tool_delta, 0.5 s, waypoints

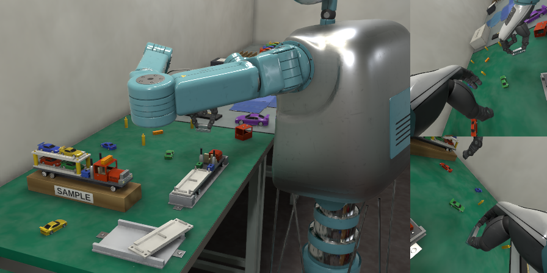R -3 499 1415, 0 100 0, -97 0 23, 14, tips 15 27 124, 15 68 125, 6 44 63. L -141 421 1252, 0 100 0, 34 0 -94, 63, tips 15 -8 125, 24 -86 125, 6 -86 125. Base. Camera 589, 0 36 93, 100 -1 0

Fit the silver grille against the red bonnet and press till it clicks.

R596433512501500513486t502519494i503482494m500501499 L499499499500500500501t500500500i500500500m500500500 B500500500
